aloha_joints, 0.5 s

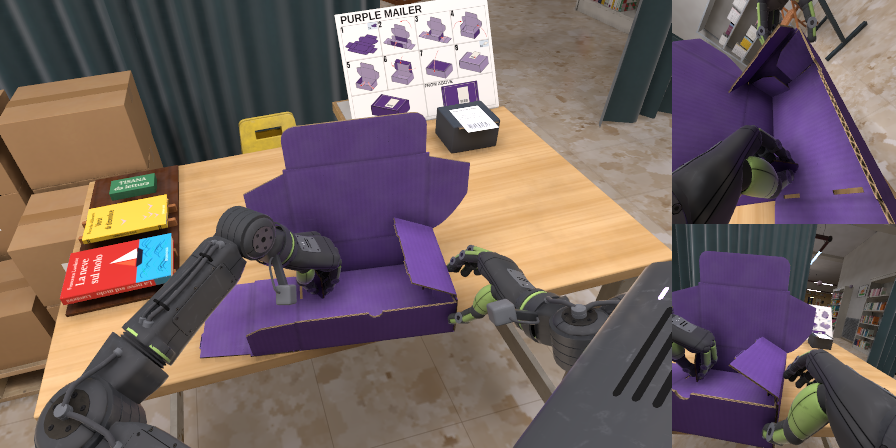R joints 98 28 -100 132 20 -76 129, 447 43 878, 38 54 -75, 91 -7 41, 69, tips 15 3 124, 16 85 125, 3 87 125, -12 82 122, -27 84 109. L joints 75 63 -63 101 94 -66 -34, 509 265 826, 20 10 -97, -44 90 1, 0, tips 15 -42 124, 24 -55 125, 4 -51 124, -12 -49 120, -25 -50 108. Torso joints 226. Base. Camera -73 186 1461, 76 5 -64, 1 -100 -6
[1.302, 1.106, -1.104, 1.759, 1.636, -1.155, -0.592, 0.00, 0.015, -0.042, 0.124, 0.024, -0.055, 0.125, 0.004, -0.051, 0.124, -0.012, -0.049, 0.120, -0.025, -0.050, 0.108, 1.711, 0.494, -1.751, 2.303, 0.347, -1.324, 2.249, 0.72, 0.015, 0.003, 0.124, 0.016, 0.085, 0.125, 0.003, 0.087, 0.125, -0.012, 0.082, 0.122, -0.027, 0.084, 0.109, 0.226, 0.000, 0.000, 0.000]

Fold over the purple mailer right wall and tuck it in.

[1.286, 1.094, -1.119, 1.755, 1.642, -1.156, -0.601, 0.00, 0.019, -0.072, 0.109, 0.020, -0.038, 0.118, 0.004, -0.044, 0.121, -0.012, -0.049, 0.120, -0.027, -0.050, 0.109, 1.806, 0.215, -1.728, 2.146, 0.660, -1.688, 2.185, 0.71, 0.015, 0.004, 0.125, 0.021, 0.087, 0.126, 0.004, 0.087, 0.125, -0.012, 0.082, 0.122, -0.027, 0.084, 0.109, 0.226, 0.000, 0.000, 0.000]
